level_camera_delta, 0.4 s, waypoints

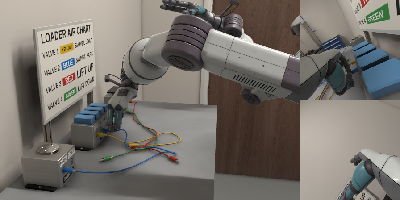R 101 38 1355, -83 -13 -55, -51 -23 83, 119, tips 21 -14 152, 30 130 154, 6 130 155. L -128 453 1074, -13 97 -22, 12 24 96, 0, tips 25 -48 132, 29 -67 134, 9 -54 88. Camera 488, 0 30 96, 100 0 0

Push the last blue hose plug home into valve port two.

R500500500500500500500 L497499502500500500501t502482491i502517490m500500494
